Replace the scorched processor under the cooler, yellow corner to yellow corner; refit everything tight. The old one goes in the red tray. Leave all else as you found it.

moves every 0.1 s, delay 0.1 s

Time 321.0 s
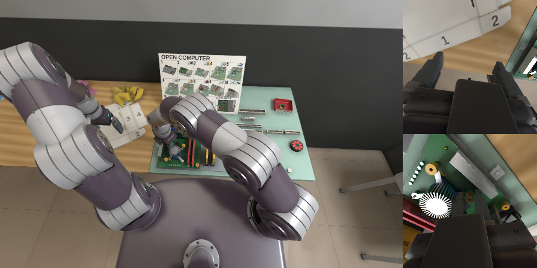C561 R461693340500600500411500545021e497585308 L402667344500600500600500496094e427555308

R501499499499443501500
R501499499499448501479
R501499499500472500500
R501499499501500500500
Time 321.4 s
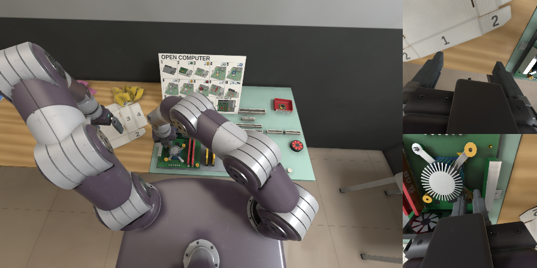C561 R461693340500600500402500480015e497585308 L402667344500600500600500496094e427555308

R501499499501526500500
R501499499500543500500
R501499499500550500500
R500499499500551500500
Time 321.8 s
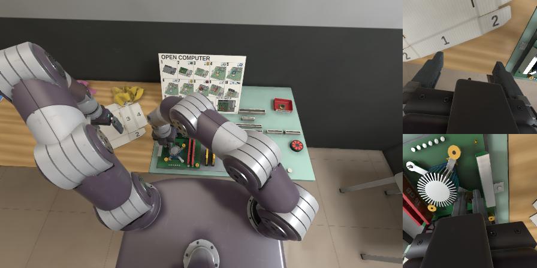C561 R461693340500600500403500523014e497585308 L402667344500600500600500496094e427555308

R500499499500551500500
R500499499500551500500
R500499499500551499500
R500499499500551499500
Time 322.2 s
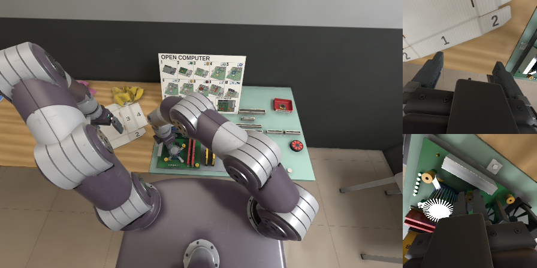C561 R461693340500600500453500588014e497585308 L402666344500600500600500496094e426555308

R500499499500551500500
R500499499501551500500
R500499500501552500500
R500499500500552500500
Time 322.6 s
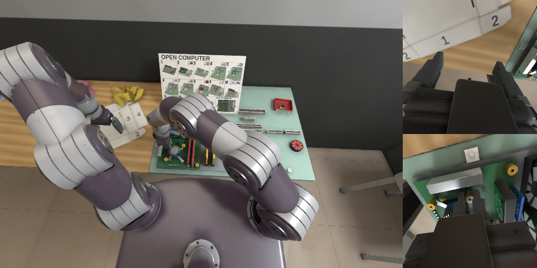C561 R461693340500600500527500596014e497585308 L402667344500600500600500496094e426555308

R500499500500551500500
R500499500501551500500
R500499500501552500500
R500499499501552501500
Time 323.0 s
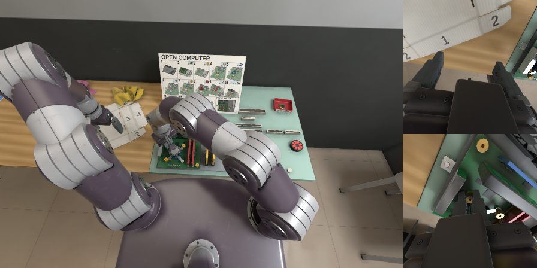C561 R461693340501600500586500552014e497586308 L402667344500600500600500496094e426555308

R501499499501552501500
R501499499500552500500
R501499499500553500500
R500499499501553500500
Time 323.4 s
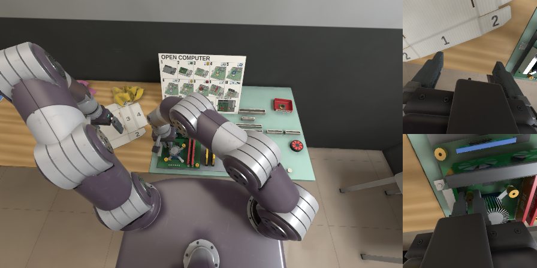C561 R461693340500600500598500478015e497585308 L402667344500600500600500496094e427555308

R500499499501552500500
R500499499500548500500
R500499499500532500500
hold
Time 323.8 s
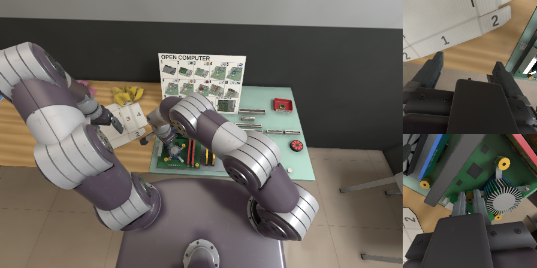C561 R461693340500600500566500425015e497585308 L402666344500600500600500496094e426555308

R501499500
hold
R501499500500504500500
R501499500500523500500
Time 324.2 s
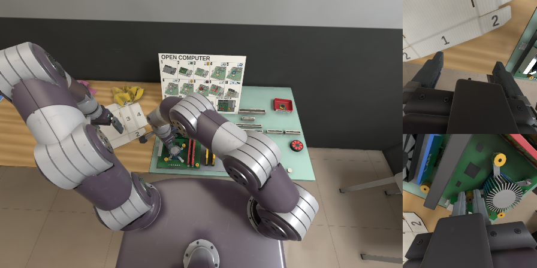C561 R461693340500600500563500422015e497585308 L402667344500600500600500496094e427555308

R501499500501544500500
R500499499501555500500
R500499499501553500500
R500499500500534500500
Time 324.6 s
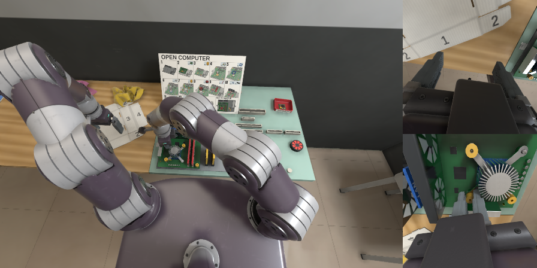C561 R461693340500600500498500400015e497585308 L402667344500600500600500496094e426555308

R501499500500513500500
hold
hold
R501499499500500500510
